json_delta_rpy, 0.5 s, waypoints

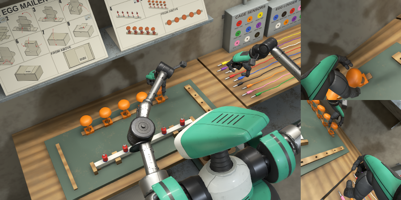R 531 -396 183, 1 1 -100, 90 43 2, 18, tips 17 24 107, 17 70 108, 6 44 74, -10 40 66, -21 39 59. L 714 -77 113, 0 1 -100, -100 1 0, 65, tips 15 -7 125, 24 -87 126, 6 -87 125, -10 -40 66, -21 -39 59. Base. Camera -423 447 1306, 65 -27 -71, -46 -88 -9

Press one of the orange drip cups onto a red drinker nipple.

{"right": {"position": {"x": 0.1, "y": -0.4, "z": -1.1}, "rotation": {"roll": 0.0, "pitch": 0.1, "yaw": 0.0}, "grip": 0.19, "thumb": {"thumb_x": -0.8, "thumb_y": 0.3, "thumb_z": 0.0}, "middle": {"middle_x": 0.0, "middle_y": 0.0, "middle_z": 0.7}, "ring": {"ring_x": -0.1, "ring_y": 0.1, "ring_z": -0.5}, "little": {"little_x": -0.5, "little_y": 0.0, "little_z": -0.4}}, "left": {"position": {"x": 0.6, "y": -0.6, "z": -5.5}, "rotation": {"roll": 0.1, "pitch": -0.3, "yaw": -0.2}, "grip": 0.68, "thumb": {"thumb_x": 0.1, "thumb_y": -0.9, "thumb_z": 0.0}, "index": {"index_x": 0.0, "index_y": 0.9, "index_z": 0.0}, "middle": {"middle_x": 0.0, "middle_y": 1.5, "middle_z": 0.0}, "ring": {"ring_x": 0.0, "ring_y": 0.0, "ring_z": 0.2}, "little": {"little_x": 0.5, "little_y": 0.2, "little_z": 0.1}}, "base": {"forward": -0.1, "left": 0.0, "turn_left": 0.0}}
